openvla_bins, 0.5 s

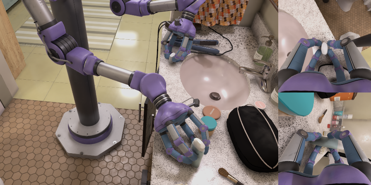R 172 187 708, 48 79 -38, -51 -11 -85, 36, tips 0 -28 178, 27 -1 178, -1 28 178, -28 1 178. L 158 -169 1106, -34 92 19, -90 -25 -36, 32, tips 0 26 179, 27 0 179, 2 -25 177, -24 2 178. Camera 674, 2 -72 -70

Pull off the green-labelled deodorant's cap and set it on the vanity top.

128 128 128 128 128 128 73 128 122 129 135 128 129 128 134 129 121 128 129 128 128 129 128 128 128 72 128 132 128 132 128 128 126 118 129 118 125 129
